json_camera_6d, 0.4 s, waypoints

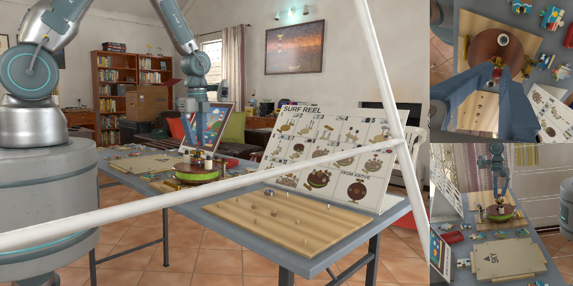R -50 -2 1018, 4 98 20, 76 -16 63, 16. Base. Camera 1111, 1 -99 -16
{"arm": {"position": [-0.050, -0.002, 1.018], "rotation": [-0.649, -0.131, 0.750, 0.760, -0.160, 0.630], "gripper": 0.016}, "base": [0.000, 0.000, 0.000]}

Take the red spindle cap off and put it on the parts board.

{"arm": {"position": [0.030, 0.028, 0.908], "rotation": [-0.371, -0.158, 0.915, 0.927, -0.117, 0.356], "gripper": 0.000}, "base": [0.000, 0.000, 0.000]}
